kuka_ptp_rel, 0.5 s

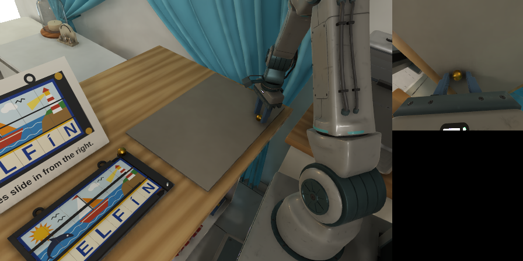R joints 41 32 -20 119 20 32 -122, 291 -367 27, 0 0 -100, 73 -68 0, 40. Torso joints 473. Camera 189 395 626, 29 -66 -70, -87 -48 9

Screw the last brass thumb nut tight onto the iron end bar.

PTP_REL {A1 0.06, A2 0.31, A3 0.13, A4 -0.05, A5 0.13, A6 -0.20, A7 -0.05}
GRIP(16.2)
